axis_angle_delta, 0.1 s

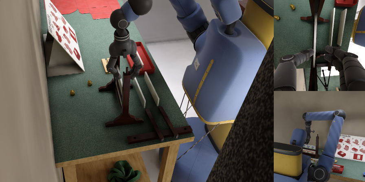R 590 128 201, -10 1 -99, -99 2 10, 34, tips 0 -29 176, 15 28 178, -15 27 178. Base. Camera 830 1099 1010, -22 -71 -67, -97 24 6

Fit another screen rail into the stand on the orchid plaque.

position: -3.5 2.5 -0.5; rotation: 0.76 -0.32 0.56 0.9; gripper: 3.4; thumb: 0.0 0.0 0.0; index: 0.0 0.0 0.0; middle: 0.0 0.0 0.0
base: 0.0 0.0 0.0
